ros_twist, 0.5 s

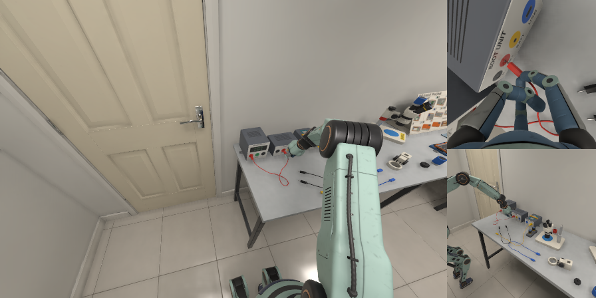R 596 -345 819, 43 0 -90, -90 1 -43, 12, tips 0 27 98, 4 4 145, -8 3 146. Base. Camera 54 192 1498, 70 -16 -70, -22 -98 0

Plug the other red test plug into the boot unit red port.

twist: {linear: {x: 0.016, y: -0.002, z: 0.000}, angular: {x: 0.00, y: 0.00, z: 0.00}}
gripper: {position: 0.000}
thumb: {thumb_x: 0.000, thumb_y: 0.000, thumb_z: 0.000}
index: {index_x: 0.002, index_y: 0.001, index_z: 0.001}
middle: {middle_x: 0.000, middle_y: 0.000, middle_z: 0.000}
cmd_vel: {linear: {x: 0.000, y: 0.000}, angular: {z: 0.000}}
